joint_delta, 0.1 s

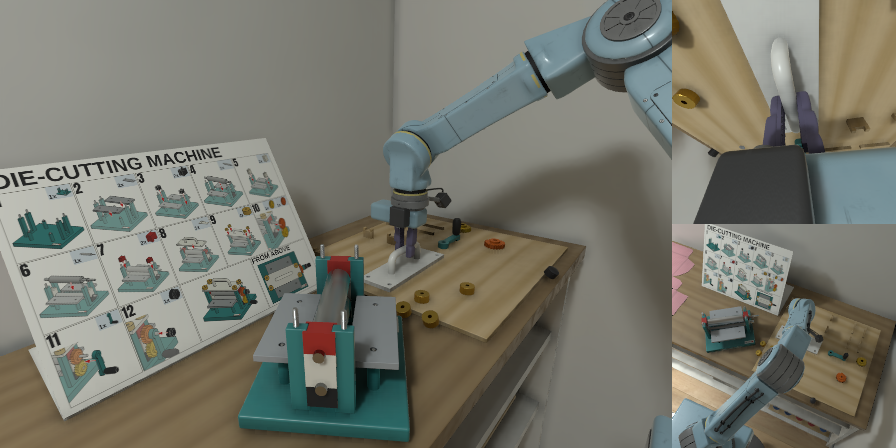R joints 42 42 43 95 -51 67 -95, 582 -135 50, 1 0 -100, 100 -3 1, 13. Torso joints 454. Base. Camera 227 464 336, 64 -70 -32, -75 -66 -3

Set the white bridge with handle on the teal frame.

R502494502497502508494487 B500500500
